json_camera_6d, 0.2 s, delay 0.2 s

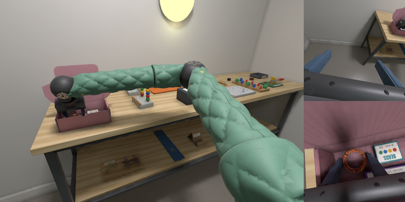R -373 66 715, -21 56 80, 92 -16 36, 61. L -645 148 35, -20 20 96, 97 -9 23, 110. Base. Head -33 24. Camera 387, 1 -91 -42
{"right": {"position": [-0.373, 0.066, 0.715], "rotation": [-0.332, -0.810, 0.483, 0.918, -0.161, 0.361], "gripper": 0.061}, "left": {"position": [-0.645, 0.148, 0.035], "rotation": [-0.132, -0.976, 0.172, 0.970, -0.092, 0.225], "gripper": 0.110}, "base": [0.000, 0.000, 0.000], "head": [-0.574, 0.427]}

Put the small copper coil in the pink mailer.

{"right": {"position": [-0.373, 0.064, 0.714], "rotation": [-0.332, -0.810, 0.483, 0.919, -0.161, 0.361], "gripper": 0.076}, "left": {"position": [-0.645, 0.148, 0.035], "rotation": [-0.131, -0.976, 0.171, 0.970, -0.091, 0.226], "gripper": 0.110}, "base": [0.000, 0.000, 0.000], "head": [-0.574, 0.427]}
